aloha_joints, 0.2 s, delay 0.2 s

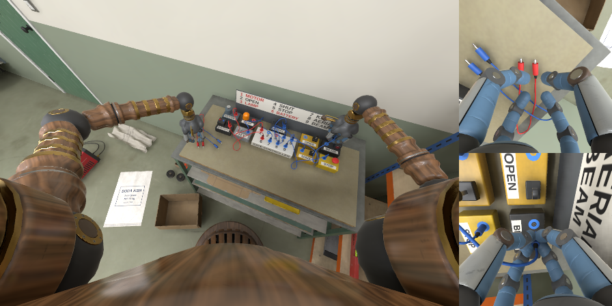R joints 76 62 -91 84 56 -83 78, 656 -606 127, 8 -8 -99, 36 -93 10, 7, tips 0 -12 179, 12 0 179, 0 15 180, -14 0 180. L joints 42 73 -109 91 71 -73 20, 682 204 101, 0 0 -100, -83 56 0, 34, tips 0 26 179, 26 0 179, 0 -27 179, -27 0 179. Torso joints 572. Base. Head 0 60. Camera 104 -2 919, 50 0 -87, 0 -100 0
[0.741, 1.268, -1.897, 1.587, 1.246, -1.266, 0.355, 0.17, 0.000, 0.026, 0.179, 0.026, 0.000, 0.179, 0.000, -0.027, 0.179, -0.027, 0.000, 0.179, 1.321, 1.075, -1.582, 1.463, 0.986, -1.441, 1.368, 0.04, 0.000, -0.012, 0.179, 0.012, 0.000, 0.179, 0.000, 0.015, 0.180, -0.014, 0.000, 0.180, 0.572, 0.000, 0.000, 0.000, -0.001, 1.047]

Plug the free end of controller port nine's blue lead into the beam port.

[0.742, 1.269, -1.899, 1.593, 1.236, -1.264, 0.365, 0.17, 0.000, 0.026, 0.179, 0.026, 0.000, 0.179, 0.000, -0.027, 0.179, -0.028, 0.000, 0.179, 1.319, 1.069, -1.584, 1.457, 0.980, -1.435, 1.366, 0.00, 0.000, 0.010, 0.164, -0.020, 0.000, 0.155, -0.001, -0.020, 0.155, 0.021, 0.000, 0.155, 0.571, 0.000, 0.000, 0.000, 0.001, 1.048]
